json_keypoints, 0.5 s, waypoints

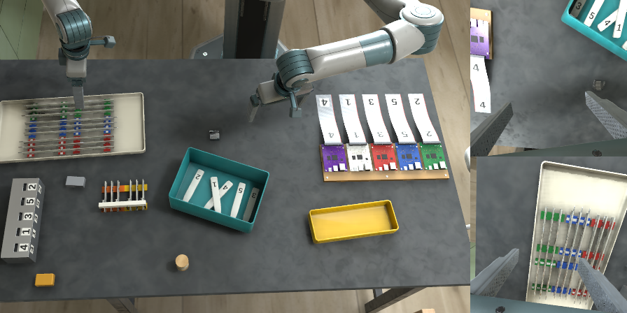R 608 -411 122, 6 -15 -99, 95 30 1, 104. L 583 143 169, -15 -9 -99, 50 -87 0, 128. Base. Camera 1319 115 1349, -44 -4 -90, -20 98 6
{"right": {"points": [600.4, -393.2, 240.1, 548.6, -430.0, 120.9, 666.7, -392.2, 122.4]}, "left": {"points": [601.4, 153.4, 286.8, 620.4, 78.9, 168.6, 546.4, 207.1, 168.6]}, "base": [0.0, 0.0, 0.000]}

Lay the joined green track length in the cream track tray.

{"right": {"points": [599.9, -392.5, 286.4, 536.5, -433.0, 167.2, 677.4, -387.9, 168.8]}, "left": {"points": [601.8, 154.1, 285.7, 620.9, 79.5, 167.6, 547.0, 207.7, 167.5]}, "base": [-0.1, 0.0, 0.000]}
